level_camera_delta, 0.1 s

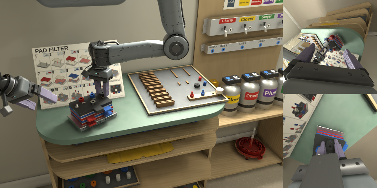R -187 622 1064, 0 100 0, 90 0 -43, 31. L -348 491 779, 49 73 47, -87 43 25, 94. Base. Camera 735, -1 51 86, 100 1 0

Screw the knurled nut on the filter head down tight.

R501500500500554500469 L501500500 B500500500
